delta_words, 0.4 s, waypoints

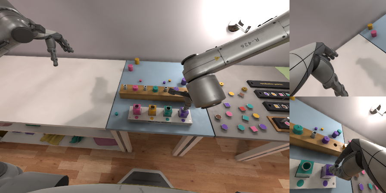R 196 431 306, 0 100 0, 45 0 89, 3, tips 16 37 134, 17 65 135, 7 48 68, -12 46 60. L -396 304 508, 0 100 0, -7 0 -100, 104, tips 9 10 133, 25 -112 135, 6 -113 135, -11 -113 131. Base. Camera 539, 0 77 64, 100 0 0

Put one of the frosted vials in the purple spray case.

R left 1 down 18 near 1 tipaway 0 close 3t501512497i502488496m500499501r500500500 L right 0 B500500500
